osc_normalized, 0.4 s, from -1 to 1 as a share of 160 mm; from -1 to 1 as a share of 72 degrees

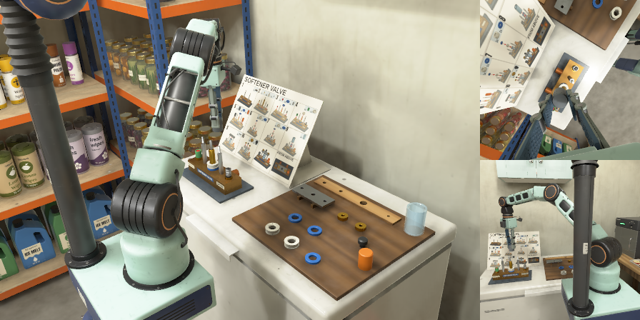R 471 435 229, -1 0 -100, -72 -69 1, 32. Base. Camera -235 -722 784, 50 73 -46, 81 -59 -7

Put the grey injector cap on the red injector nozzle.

[-0.121, 0.522, -0.065, 0.000, 0.001, 0.092, 0.99, 0.000, 0.000, 0.000]
